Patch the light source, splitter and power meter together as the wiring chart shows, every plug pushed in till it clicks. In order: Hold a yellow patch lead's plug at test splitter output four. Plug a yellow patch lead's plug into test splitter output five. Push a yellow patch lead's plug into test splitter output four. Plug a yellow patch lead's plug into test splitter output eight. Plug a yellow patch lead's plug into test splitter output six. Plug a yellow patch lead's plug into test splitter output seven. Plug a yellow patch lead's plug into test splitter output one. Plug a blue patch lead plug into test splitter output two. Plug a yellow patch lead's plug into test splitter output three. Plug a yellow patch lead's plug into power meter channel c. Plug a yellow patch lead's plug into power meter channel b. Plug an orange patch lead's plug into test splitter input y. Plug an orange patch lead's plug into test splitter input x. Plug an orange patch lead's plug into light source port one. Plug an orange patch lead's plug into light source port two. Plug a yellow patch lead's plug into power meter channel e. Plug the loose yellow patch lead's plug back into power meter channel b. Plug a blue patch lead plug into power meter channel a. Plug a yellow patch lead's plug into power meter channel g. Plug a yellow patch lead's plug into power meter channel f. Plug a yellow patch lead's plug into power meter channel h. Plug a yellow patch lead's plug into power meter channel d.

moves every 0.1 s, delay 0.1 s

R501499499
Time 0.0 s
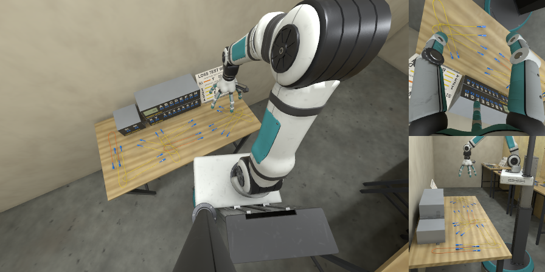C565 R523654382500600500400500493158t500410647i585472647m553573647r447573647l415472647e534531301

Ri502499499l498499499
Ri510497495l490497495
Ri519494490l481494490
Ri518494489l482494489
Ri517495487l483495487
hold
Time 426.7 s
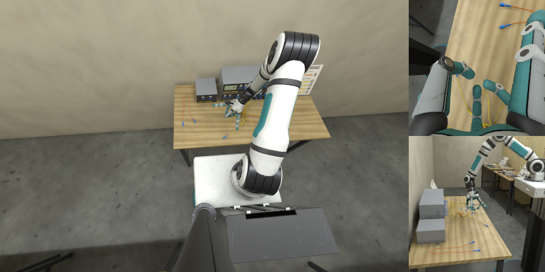C565 R531701381451584479545545577024t500480633i611464631m512516633r489516633l389464631e553561340

R483503492504472492500
R483504492503472492500
R483504492503472492500
R483503493503472492500
R483503493503472493500
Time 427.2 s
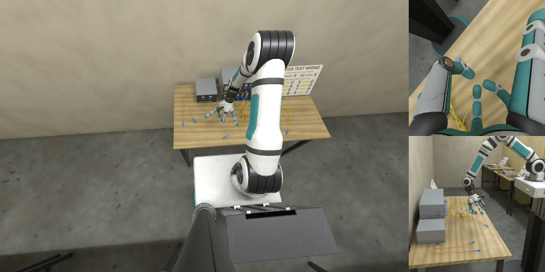C565 R523703377480592466505536593024t500480633i612463630m512516633r489516633l389464631e538561342

R482504495503472493500
R482504497503472493500
R482504501503471493500
R483504504504473494500
R482504509504481496500
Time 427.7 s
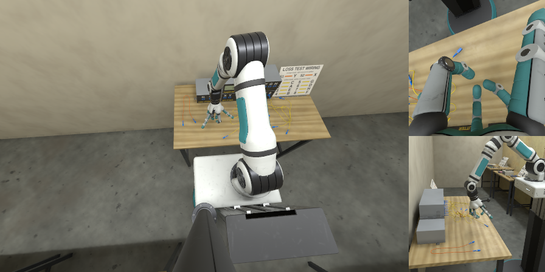C565 R514706377511594469460533585024t500480633i612463630m512516633r489516633l389464631e523562341

R482504511503490499500
R489502507
R498500502
hold
hold
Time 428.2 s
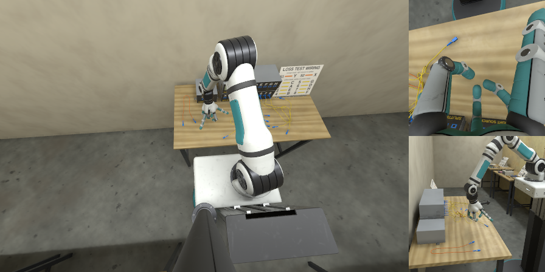C565 R508708380517595474449531580024t500480633i612463630m512516633r489516633l389464631e516564341

hold
hold
hold
R502499499
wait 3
B502503500
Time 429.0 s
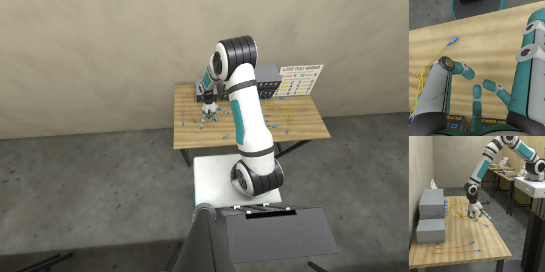C565 R508707380516595474449531580024t500480633i612463630m512516633r489516633l389464631e516564341

B507513500
B514527500
B521539500
B525546500
B526548500
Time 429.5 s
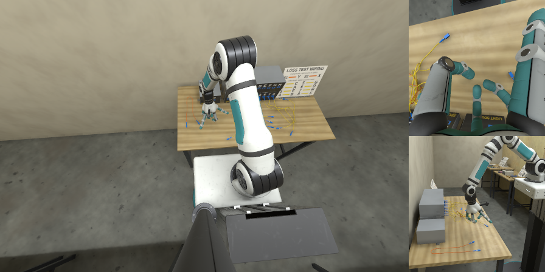C565 R507707381516595474449531581024t500480633i612463630m512516633r489516633l389464631e514565342

B525545500
B520537501
B513525501
B506511500
hold
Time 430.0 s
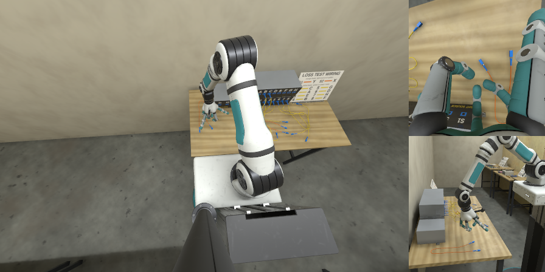C565 R510708380517595474449531580024t500480633i612463630m512516633r489516633l389464631e518564340

hold
hold
hold
hold
hold
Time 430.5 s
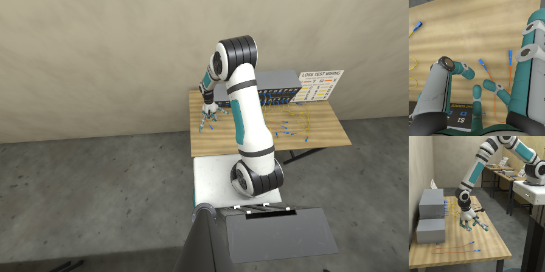C565 R508708380516595474449531580024t500480633i612463630m512516633r489516633l389464631e516564341

hold
R500516499
R499533498
R498541498
R498537499
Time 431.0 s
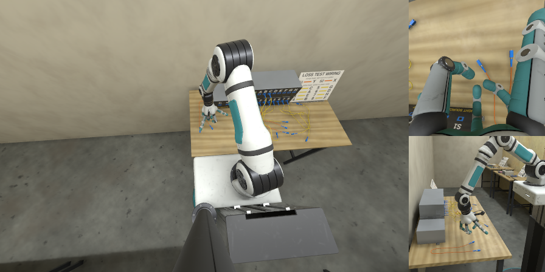C565 R508715380517595473449531580024t500480633i612463630m512516633r489516633l389464631e515570344

R500522498
R501506499
hold
hold
R502508499
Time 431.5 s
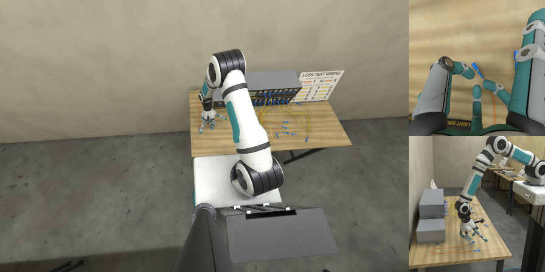C565 R507725380517595474449531580024t500480633i612463630m512516633r489516633l389464631e513578347

R503517499
R503521499
R503519500
R502515499
R501510499
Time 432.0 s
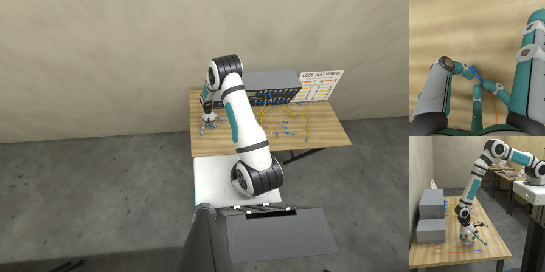C565 R508734380517595473449531580024t500480633i612463630m512516633r489516633l389464631e513584350

R501504499
hold
hold
Rt500501500i501500499m499500500r500499500l499499499
Rt500505500m497497500r502497500
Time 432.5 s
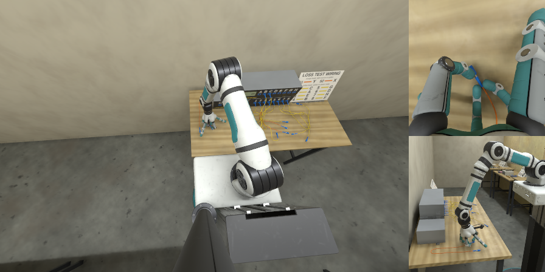C565 R508736380516595474449531581023t500480633i612463630m512516632r489516632l389464631e513586351

Rr503496500
Rt500505500m497497500l499500499
Rt500501499m499499499r501499499
Rt500503497i500501500m498498498r502498498l502501502
Rt500503497i496501503m498497498r502498498l505502505
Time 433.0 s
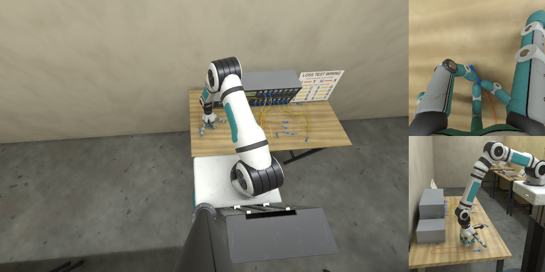C565 R508736380516595474449531581014t500486632i610464631m509512632r491512632l388464630e513586351

Ri494502505l507502506
Ri495501504l508502506
Rt500501500i497501502r502499499l506502505
Ri498501501l504502503
Rm498499499r502499499l504502503
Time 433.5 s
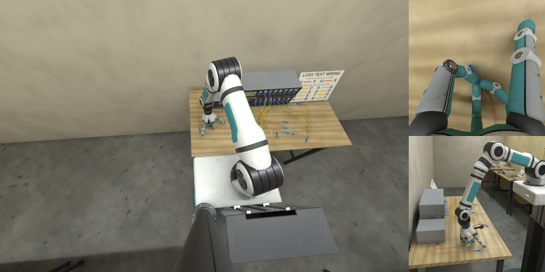C565 R508736380516595474449531580009t500489629i602467639m509510631r492510631l397466638e513586351

R501496499t500501500i496501502l503501502
R501491499i494502503m498498499r502498499l503501502
R501477499i494502504
R501462500i494502503m498499499r502499499l502501501
R501468500t500500501
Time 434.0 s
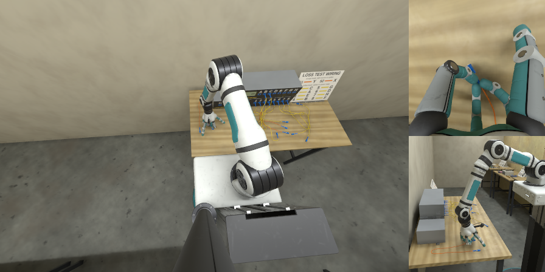C565 R508732380517595474449531580007t500490629i595469642m509509631r492509631l402468641e513582349

R501487499i499500500m498500500r501500500
Rt500499502i503499498
Rt500498502i506498497m499501500r501501500l499499499
R501499499i507497496r501501500l497499498
Rt500498501i508497495l495498496
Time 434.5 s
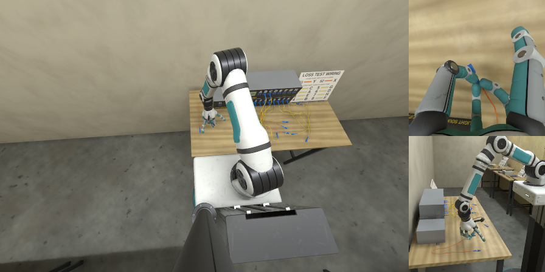C565 R508724380516595474449531580009t500489631i596469642m508510632r492510632l403469641e514576347

Ri492503504l506502503
Ri491503505m499500500
Ri486505507l514504507
Ri486505506l514504506
Ri486505505l514505506
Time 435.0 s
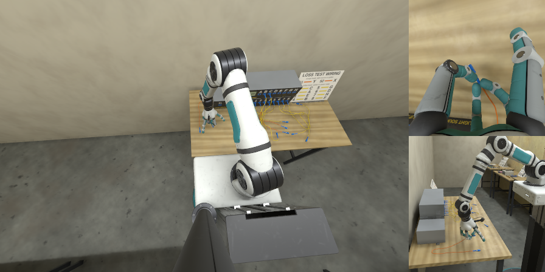C565 R508724380517595474449531580010t500488632i590471645m509511632r492510632l409470644e514576347

Ri485505505l515505505
Ri485505504l515505504
Ri485505503l515505503
Ri485505502l515505502
Ri485505501l515505502
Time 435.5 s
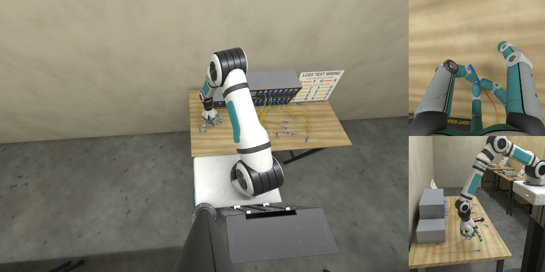C565 R508724380517595474449531580010t500488632i567478652m509511632r492510632l431478652e514576347

hold
hold
hold
Ri502499498l496499498
Ri485505499l515505499
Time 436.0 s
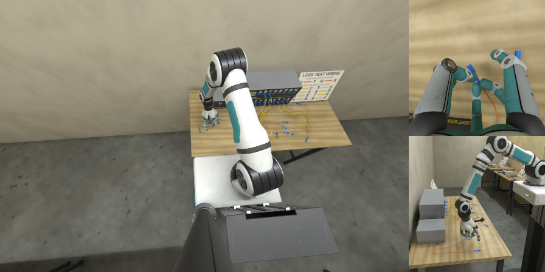C565 R508724380517595474449531580010t500488632i552483653m509511632r492510632l446483654e514576347

Ri485505499
Ri487504499l515505499
Ri487504498l514504497
Ri488504498l514504497
Ri489503498l512504498
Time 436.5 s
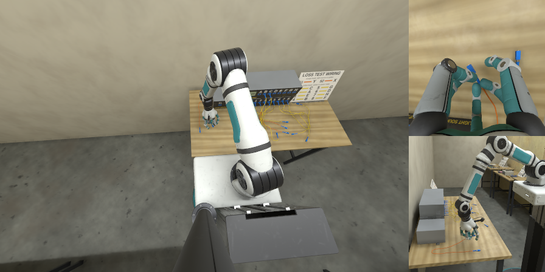C565 R508724380517595474449531580010t500488632i534489651m509511632r492510632l465489651e514576347

Ri489503498l510503498
hold
hold
Rt500496508i494502500l506502500
Ri494502500l506502500
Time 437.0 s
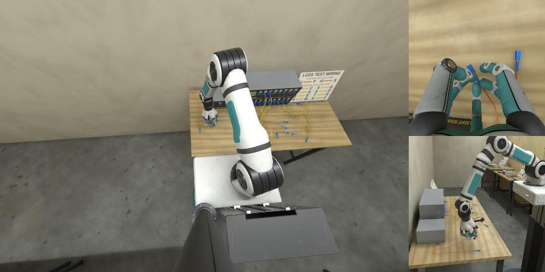C565 R508724380517595474449531580010t500487632i522493649m509511632r492510632l477492649e514576347

Rt500496507i494502500l506502500
Rt500495506i494502499l506502500
Rt500495506i493503498l507502499
Rt500494506i492503498l508503498
hold
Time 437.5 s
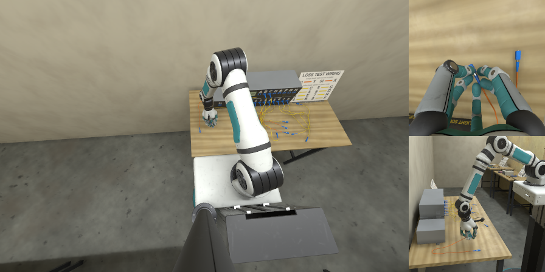C565 R508724380517595474449531580016t500479645i512496648m509511633r492511632l486495649e514576347

hold
hold
Rt500499499i490503494m504505499r496505499l512504493
Rm506510506r493510506
Rm506510507r494510507l511502493
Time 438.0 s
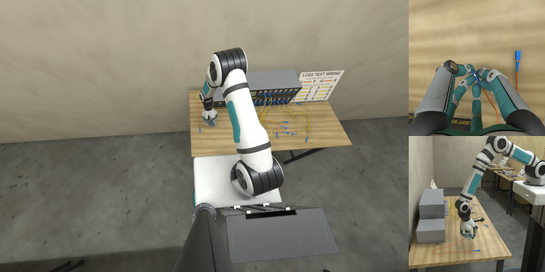C565 R508724380517595474449531580022t500476647i509498647m510513632r490513632l491498647e514576347

Ri491500495m504506505r496506505l510500495
Rm503503504r498503504
Rm502502503
hold
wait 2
Rt500508500
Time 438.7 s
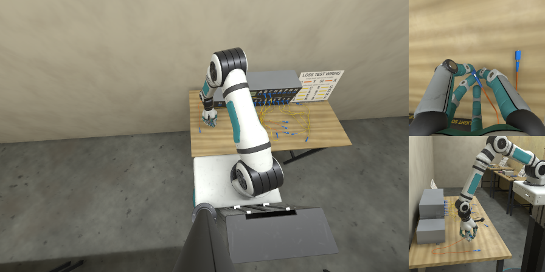C565 R508724380517595474449531580037t500475646i509498647m517522641r484522641l491498647e514576347

hold
Rt500507500
Rt500508499
Rt500510498
Rt500511497
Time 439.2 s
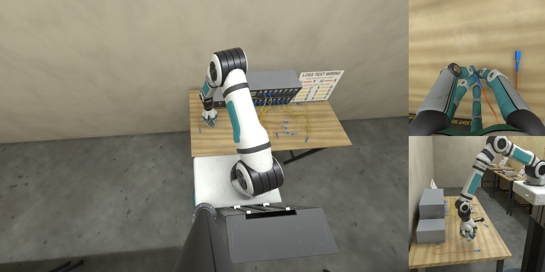C565 R508724380517595474449531580033t500482647i509499647m517522641r484522641l491499647e514576347

hold
hold
Rt500496499
Rt500493498
Rt500493498
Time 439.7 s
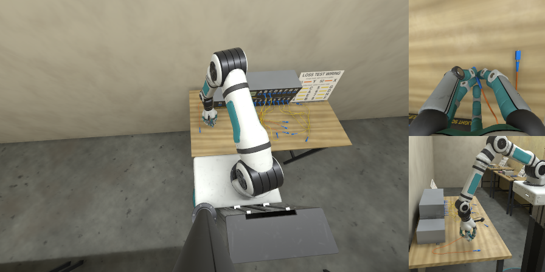C565 R508724380517595474449531580030t500486647i510501647m517522641r484522641l491501647e514576347

Rt500494498l510500495
Rt500498500i490501495
Rt500503501
hold
R504499499500501500500
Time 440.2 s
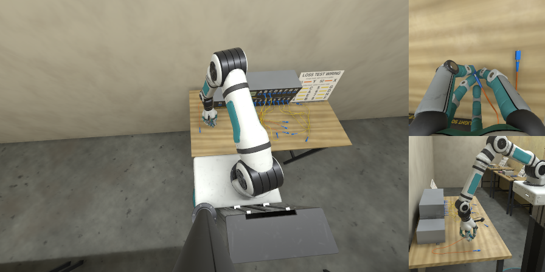C565 R508724380517595474449531580035t500479646i509499647m517522641r484522641l492499647e514576347

R513498498500506501500
R521497497499512502500
R523496497499520504500
R522497497498526506500
R521497497498529506500
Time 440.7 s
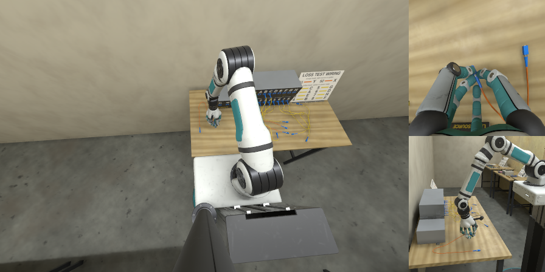C565 R515723379509595470464531588033t500481646i509499647m517522641r484522641l491499647e521575348

R521497497498529506500
R521497496498529505500
R521498496498529505500
R521498496498528505500
R521497496498528505500
